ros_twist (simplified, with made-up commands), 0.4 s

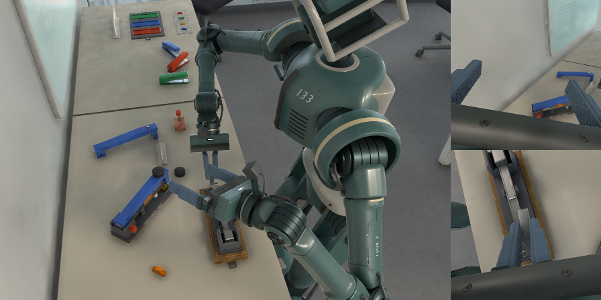R 331 -34 943, 5 58 -82, 100 -8 1, 12. L 401 230 1222, 68 -73 -7, -69 -62 -38, 110. Base. Camera 449 821 1860, -13 -71 -69, -98 18 0

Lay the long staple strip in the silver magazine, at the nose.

right_twist: {linear: {x: -0.029, y: 0.010, z: -0.102}, angular: {x: 0.01, y: 0.00, z: 0.19}}
right_gripper: {position: 0.000}
left_twist: {linear: {x: 0.000, y: 0.000, z: 0.000}, angular: {x: 0.00, y: 0.00, z: 0.00}}
left_gripper: {position: 0.110}
cmd_vel: {linear: {x: 0.000, y: 0.000}, angular: {z: 0.000}}
